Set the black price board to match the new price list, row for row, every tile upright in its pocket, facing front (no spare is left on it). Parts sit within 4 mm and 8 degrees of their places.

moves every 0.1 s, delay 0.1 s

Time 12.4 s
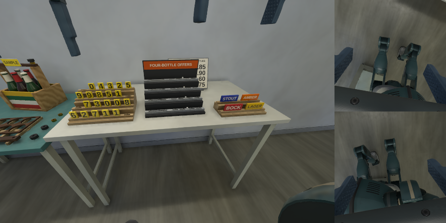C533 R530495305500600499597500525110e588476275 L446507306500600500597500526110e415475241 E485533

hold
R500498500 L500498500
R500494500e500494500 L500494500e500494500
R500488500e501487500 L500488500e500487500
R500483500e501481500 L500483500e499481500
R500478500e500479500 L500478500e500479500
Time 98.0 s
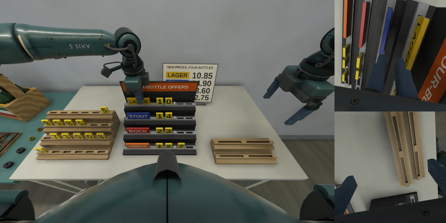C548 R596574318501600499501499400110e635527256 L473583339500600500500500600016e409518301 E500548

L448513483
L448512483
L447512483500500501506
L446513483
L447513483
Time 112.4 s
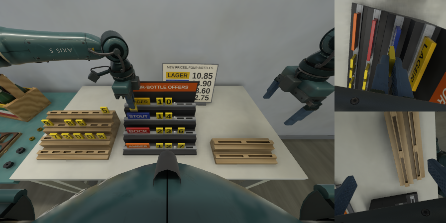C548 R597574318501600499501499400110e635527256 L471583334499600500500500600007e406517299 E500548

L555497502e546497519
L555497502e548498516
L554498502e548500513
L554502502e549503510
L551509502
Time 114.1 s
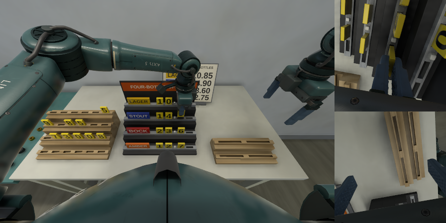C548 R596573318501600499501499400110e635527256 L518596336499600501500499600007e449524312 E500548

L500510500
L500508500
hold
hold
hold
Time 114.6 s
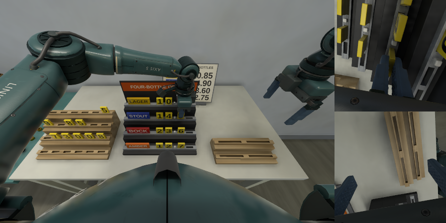C548 R597573318501600499501499400110e635527256 L518600336499600501500499600007e449526312 E500548

L500500500500500500510
L500500500500500500509
hold
hold
L500498500
L500494500
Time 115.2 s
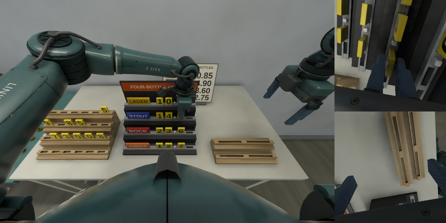C548 R596573318501600499501499400110e635527256 L518600336499600501500499600016e449526312 E500548

L498486500
L494477499
L483474497
L466479493
L453489490
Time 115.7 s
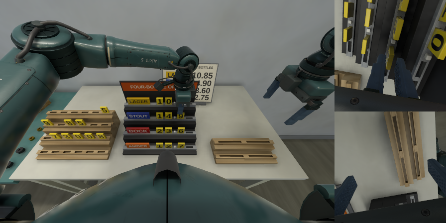C548 R596573318501600499501499400110e635527256 L516593336499600501500499600016e445522311 E500548

L447498489e449491490
L447505489e450494487
L448506489
L447506489499500500506
L447506489
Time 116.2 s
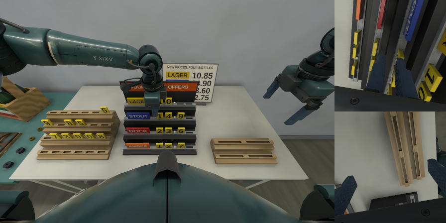C548 R596574318501600499501499400110e635527256 L488591330500600501500499600016e419518306 E500548

L447506489
L448506489
L448506489e459503468
L447506489
L448506489
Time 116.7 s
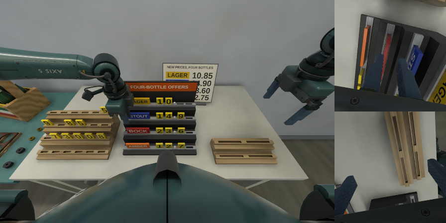C548 R596574318501600499501499400110e635527256 L463593324500600500500500600022e395520291 E500548

L447508489
L452514490
L459522492
L471526494
L486522498
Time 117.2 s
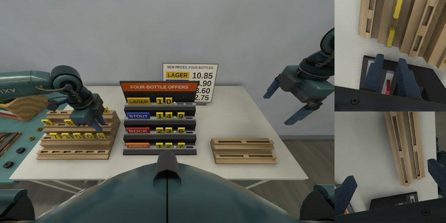C548 R597573318501600499501499400110e635527256 L437599318500600500500500600022e378527272 E500548

L495514499
L499507500e502498503
Le501497501
hold
hold
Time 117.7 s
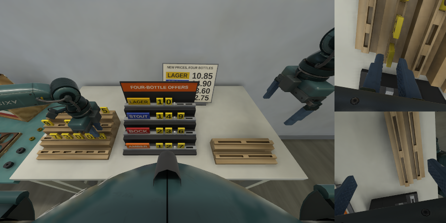C548 R596574318501600499501499400110e635527256 L431607317500600500500500600022e377529270 E500548

hold
L500507500
L500513500
L500513500
L500509500500500501478
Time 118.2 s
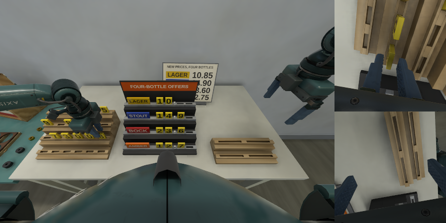C548 R596573318501600499501499400110e635527256 L431608317500600499500501600022e377529271 E500548

L501505500
L501503500
L500501500
L500500500
L500497500
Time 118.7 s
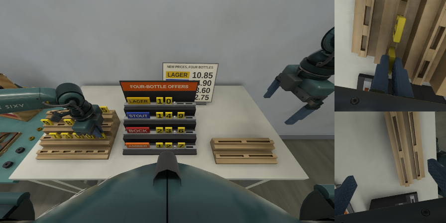C548 R596573318501600499501499400110e635527256 L431612317499600500500500600007e378530272 E500548

L500491500
L500478500
L502468501
L514462505
L527461510e513479519
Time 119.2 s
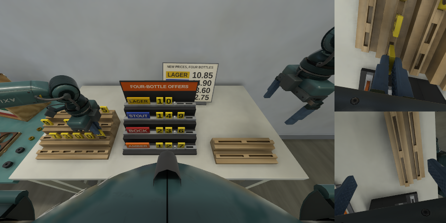C548 R597573318501600499501499400110e635527256 L431603317499600500500500600007e377528270 E500548

L540468514500500500500
L547476517
L550482517
L550484518
L551484518
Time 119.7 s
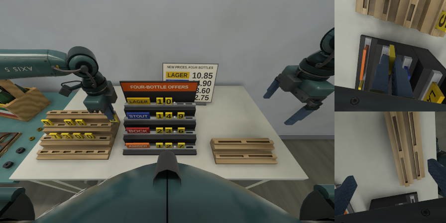C548 R596574318501600499501499400110e635527256 L451588325499600500500500600007e390519286 E500548

L551483518e542487530
L551483518e544486526
L551483518
L551484518
L551484518
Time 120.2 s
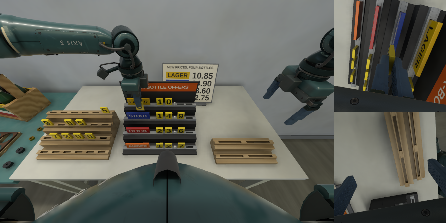C548 R596574318501600499501499400110e635527256 L478580335499600500500500600007e413513301 E500548

L550484519
L551484519
L551489518
L549498517
L539517515
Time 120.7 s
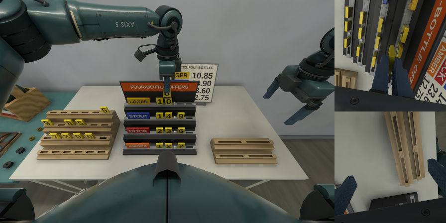C548 R596574318501600499501499400110e635527256 L505572344499600500500500600007e440512309 E500548

L526533511
L513534506
L504525503
L500512500500500499500
L500504500
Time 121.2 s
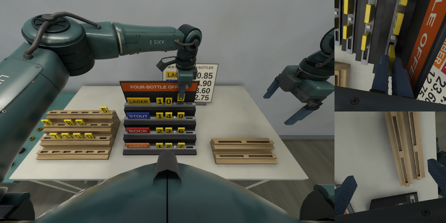C548 R596574318501600499501499400110e635527256 L518584349499600500500500600007e454520311 E500548

hold
L500500500
hold
hold
L500502501
L500506501
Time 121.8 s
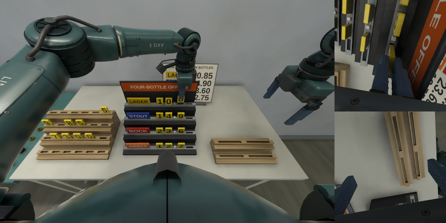C548 R596574318501600499501499400110e635527256 L518585349499600500500500600007e454521311 E500548

L500510500
L500510500
L500508500
L500504500
hold
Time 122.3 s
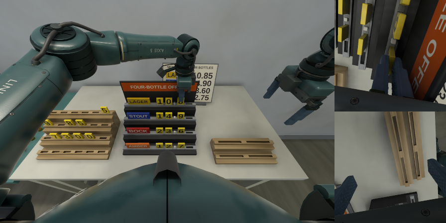C548 R596574318501600499501499400110e635527256 L518589349499600500500500600007e454523311 E500548

hold
L500501500500500500510
L500501500500500500509
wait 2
L500497500
L500494500
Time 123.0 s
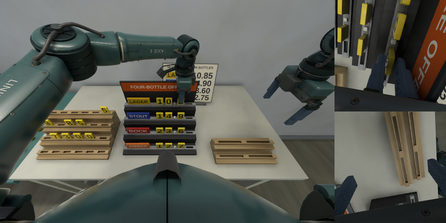C548 R596574318501600499501499400110e635527256 L518589349499600500500500600016e454523311 E500548

L500485500
L500475500e501484497
L496465499
L489458498
L476464496
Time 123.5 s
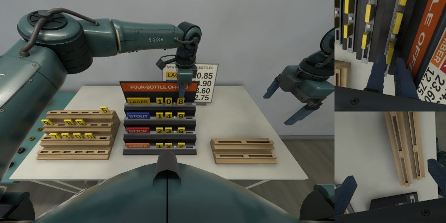C548 R596574318501600499501499400110e635527256 L518581349499600500500500600016e453518310 E500548

L460481494
L450499492
L447508492
L447512491
L448513491
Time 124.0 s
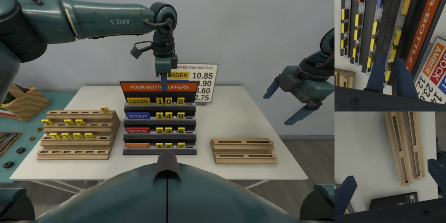C548 R597574318501600499501499400110e635527256 L497571346500600500500500600016e432512308 E500548

L448513491e454502484
L448513492
L449512492500500501506
L448513492
L448513491
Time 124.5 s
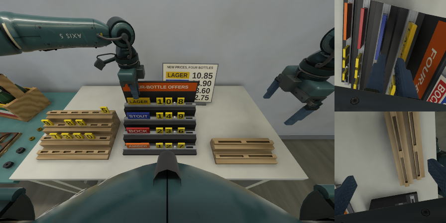C548 R596574318501600499501499400110e635527256 L470578341500600500500500600019e408514299 E500548

L448513491
L449513492e466510472
L448513492e469508470
L449512492
L449512492
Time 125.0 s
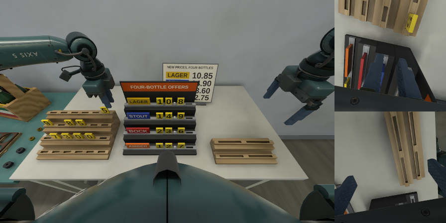C548 R596574318501600499501499400110e635527256 L442585336499600500500500600022e389520285 E500548

L448513491
L448514492
L451516492
L455520493
L468520495
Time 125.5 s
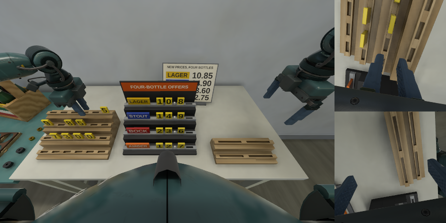C548 R596573318501600499501499400110e635527256 L417591332499600500500500600022e376527268 E500548

L482518497
L493512499e499501498
Le500498500
hold
hold
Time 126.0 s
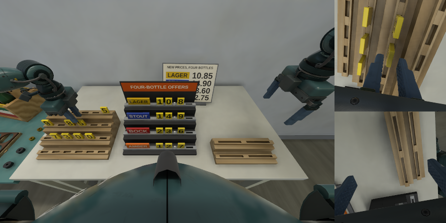C548 R596574318501600499501499400110e635527256 L405600330499600500500500600022e374530264 E500548

L501509500
L500516500
L500517500
L500512500500500499478
L500506500
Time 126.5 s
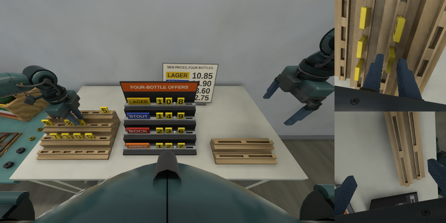C548 R596574318501600499501499400110e635527256 L406605330499600500500500600022e374531265 E500548

L500503500
hold
hold
L500497500
L500492500
